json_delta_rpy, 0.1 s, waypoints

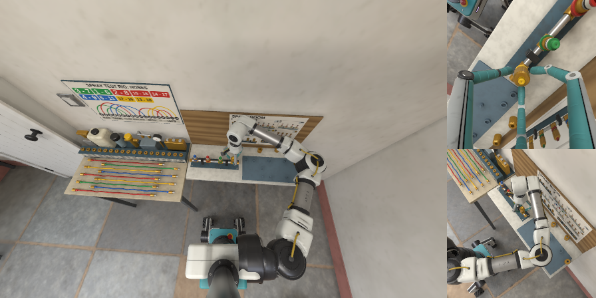R 532 -59 90, 0 0 -100, 99 12 0, 39, tips 0 -26 199, 22 13 199, -23 13 200. Base. Camera 125 -5 981, 47 1 -88, 1 -100 0

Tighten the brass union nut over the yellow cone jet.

{"arm": {"position": {"x": 0.3, "y": -0.3, "z": -0.1}, "rotation": {"roll": 0.0, "pitch": 0.0, "yaw": 4.3}, "thumb": {"thumb_x": 0.0, "thumb_y": 0.3, "thumb_z": 0.0}, "index": {"index_x": 0.1, "index_y": 0.2, "index_z": -0.1}, "middle": {"middle_x": -0.1, "middle_y": 0.1, "middle_z": -0.1}}, "base": {"forward": 0.0, "left": 0.2, "turn_left": 0.0}}
